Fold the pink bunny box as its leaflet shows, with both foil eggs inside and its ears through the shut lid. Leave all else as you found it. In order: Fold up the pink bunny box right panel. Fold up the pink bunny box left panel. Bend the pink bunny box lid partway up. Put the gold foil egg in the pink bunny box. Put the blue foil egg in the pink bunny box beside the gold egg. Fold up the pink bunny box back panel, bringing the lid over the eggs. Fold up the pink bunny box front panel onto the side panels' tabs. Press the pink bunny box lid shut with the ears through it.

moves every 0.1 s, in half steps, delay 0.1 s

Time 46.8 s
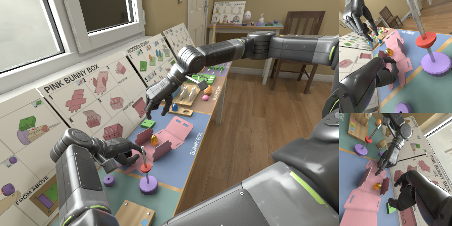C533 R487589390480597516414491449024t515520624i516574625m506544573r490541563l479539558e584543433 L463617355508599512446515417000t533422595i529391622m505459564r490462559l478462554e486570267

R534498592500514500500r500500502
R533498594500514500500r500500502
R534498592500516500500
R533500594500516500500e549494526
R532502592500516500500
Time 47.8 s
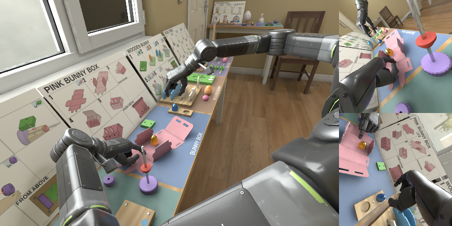C533 R502592433485597520404491473024t515520624i516574625m506544574r490541566l478539560e608543446 L463617355508599512446514417000t533422595i529390621m505459564r490462559l478462554e486570267

hold
hold
Li500509503
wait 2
R502514500 Li499509504
R501528502
R503542505500500498500
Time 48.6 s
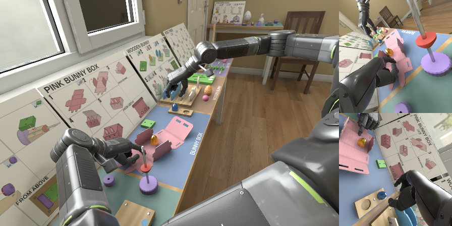C533 R502595434485597521404491474024t515520624i516574625m506544574r490541566l478539560e609545446 L463617355508599512446514417000t533422595i529390621m505459564r490462559l478462554e486570267

R503546505
R501546502e497516497 Li500510503
R502538500
R500526500
R502520500 Li500509502
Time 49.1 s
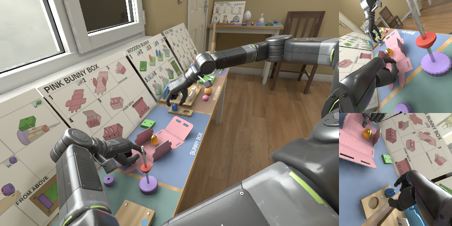C533 R502606435486597521404492474024t515520624i516574625m506544574r490541566l478539560e608550445 L463617355508599512446515417000t533422595i529391622m505459564r490462559l478462554e486570267

R502510500 Li500507502
hold
Li500508502
hold
Rt500502500i499497500
Rt500508500i499492500
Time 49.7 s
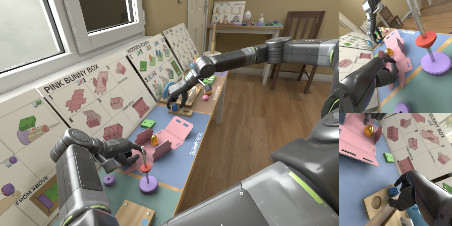C533 R502609435486597521404492474024t515520624i516574625m506544574r490541566l478539560e608551445 L463617355508599512446514417000t533422595i529390621m505459564r490462559l478462554e486570267

Rt500511500i500488500 Li499510503
Rt500511500i501488500 Li499510504
Rt500504500i500498499
Rt501502499i501495498l501500499
Rt501507498i501491497m500500497r500500497l501500497
